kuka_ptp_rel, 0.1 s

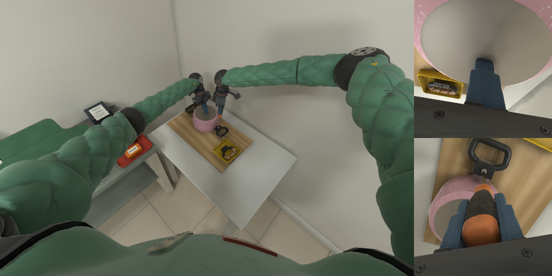R joints 84 19 -114 77 89 -63 -23, 856 -12 954, 0 1 -100, -99 11 0, 29. L joints 56 13 -62 44 -102 85 72, 927 75 865, -28 -32 -90, 76 -65 0, 0. Torso joints 913. Base. Head 5 53. Camera 140 6 1662, 58 5 -81, 8 -100 0

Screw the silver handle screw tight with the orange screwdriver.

R: PTP_REL {A1 -0.10, A2 0.06, A3 0.17, A4 0.08, A5 -0.34, A6 0.03, A7 -11.84}
R: GRIP(0.0)
